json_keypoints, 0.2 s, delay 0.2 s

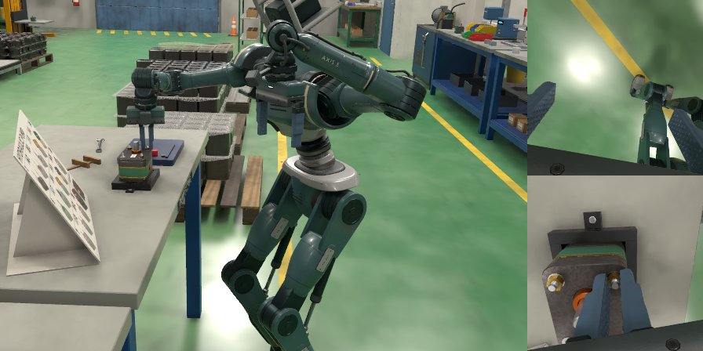R 438 -204 107, 0 0 -100, -94 33 0, 12. L 350 438 294, 0 1 -100, 12 -99 -1, 110. Base. Camera 970 1476 623, -46 -82 -33, -88 48 3
{"right": {"points": [438.6, -204.4, 227.4, 453.3, -209.4, 107.3, 423.3, -198.8, 107.4]}, "left": {"points": [351.0, 436.4, 413.8, 358.2, 373.4, 293.0, 342.6, 502.4, 294.7]}, "base": [0.0, 0.0, 0.000]}

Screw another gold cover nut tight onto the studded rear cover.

{"right": {"points": [438.6, -204.4, 227.4, 460.4, -211.9, 107.3, 416.2, -196.3, 107.5]}, "left": {"points": [351.1, 436.1, 413.9, 358.4, 373.2, 293.0, 342.8, 502.2, 294.8]}}
